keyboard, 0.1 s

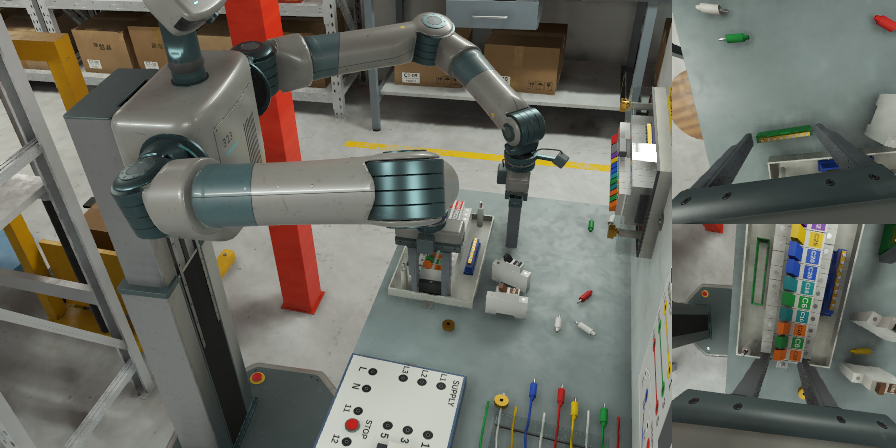R 109 939 996, 0 100 0, 95 0 -32, 51. L 325 952 1192, -1 100 0, -28 0 -96, 115. Base. Camera 977, -6 61 79, 100 9 0

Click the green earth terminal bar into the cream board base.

R> f4 x13
